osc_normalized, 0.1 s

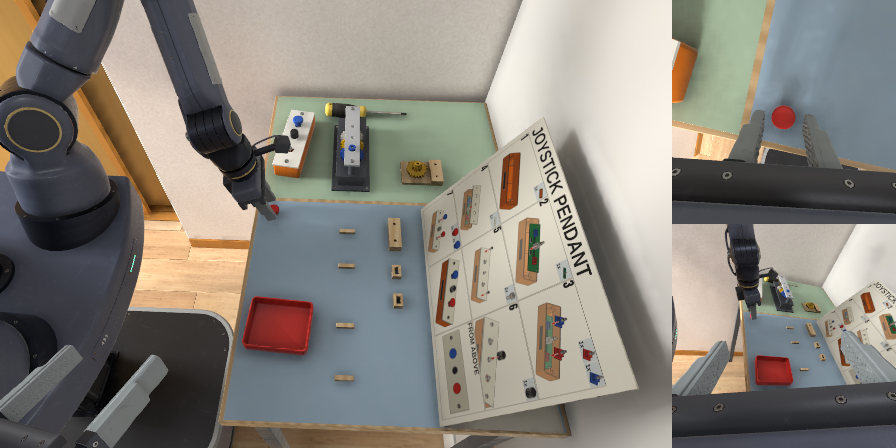R 331 -192 1121, 32 89 -32, 90 -18 40, 110. L 397 222 829, 28 5 -96, 16 -99 0, 37. Base. Camera 543 -302 1524, -1 57 -82, 100 4 1

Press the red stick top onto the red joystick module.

[0.000, 0.000, 0.000, 0.000, 0.000, 0.000, -1.00, 0.003, 0.000, -0.011, 0.000, 0.000, 0.000, 0.33, 0.000, 0.000, 0.000]
